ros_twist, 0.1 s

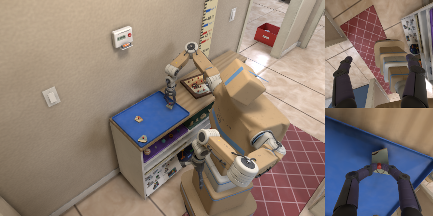R 254 -515 47, 0 0 -100, -65 76 0, 7, tips 0 -11 145, 0 12 146. L 366 161 182, 1 0 -100, 0 -100 0, 126, tips 0 75 146, 0 -74 147. Base. Camera 740 697 1286, -24 -67 -70, -95 32 1

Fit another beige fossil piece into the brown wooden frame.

right_twist: {linear: {x: -0.023, y: -0.006, z: 0.040}, angular: {x: 0.00, y: 0.00, z: 0.00}}
right_gripper: {position: 0.000}
right_thumb: {thumb_x: 0.000, thumb_y: 0.000, thumb_z: 0.000}
right_index: {index_x: 0.000, index_y: 0.000, index_z: 0.000}
left_twist: {linear: {x: 0.000, y: 0.000, z: 0.000}, angular: {x: 0.00, y: 0.00, z: 0.00}}
left_gripper: {position: 0.126}
left_thumb: {thumb_x: 0.000, thumb_y: 0.000, thumb_z: 0.000}
left_index: {index_x: 0.000, index_y: 0.000, index_z: 0.000}
cmd_vel: {linear: {x: 0.000, y: 0.000}, angular: {z: 0.00}}
